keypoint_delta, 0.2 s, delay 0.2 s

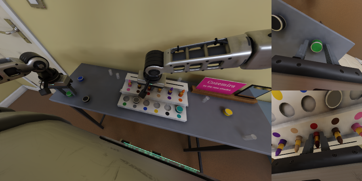R 72 382 284, 6 96 27, -97 0 24, 18. L -373 424 278, 0 100 0, -100 0 -2, 48. Base. Head 18 55. Camera 444, 0 82 57, 100 0 0

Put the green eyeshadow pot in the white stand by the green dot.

R500500500523500495478500506 L500500500519499500481500500 B500500500 E499499
